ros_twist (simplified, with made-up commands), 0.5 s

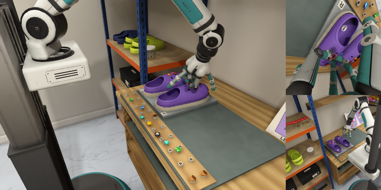R 590 -124 148, 1 43 -90, 36 84 40, 17, tips 0 -15 146, 104 -34 136, 10 13 147, -10 14 146, -100 -32 139. Base. Camera 84 -767 541, 34 80 -49, 91 -41 -5

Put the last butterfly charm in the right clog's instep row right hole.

twist: {linear: {x: 0.021, y: 0.009, z: -0.027}, angular: {x: 0.02, y: 0.02, z: 0.00}}
gripper: {position: 0.002}
thumb: {thumb_x: 0.000, thumb_y: 0.000, thumb_z: 0.000}
index: {index_x: -0.002, index_y: 0.002, index_z: 0.000}
middle: {middle_x: 0.000, middle_y: 0.000, middle_z: 0.000}
ring: {ring_x: 0.000, ring_y: 0.000, ring_z: 0.000}
little: {little_x: 0.000, little_y: 0.000, little_z: 0.000}
cmd_vel: {linear: {x: 0.000, y: 0.000}, angular: {z: 0.000}}
